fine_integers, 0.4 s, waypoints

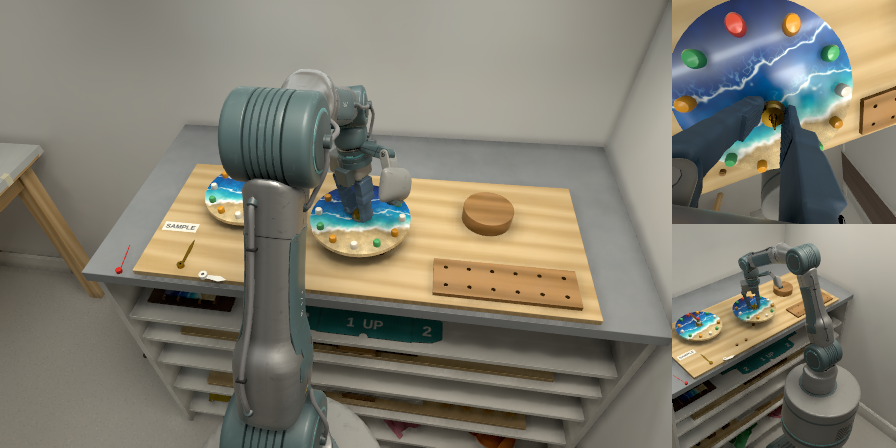R 525 -40 83, -9 -15 -98, -52 -84 17, 26. Base. Camera -201 -171 789, 68 19 -71, 21 -98 -5
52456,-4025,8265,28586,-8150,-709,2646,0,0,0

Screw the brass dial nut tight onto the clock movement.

51868,-3080,8261,22371,-20032,-1752,2068,-2,3,1
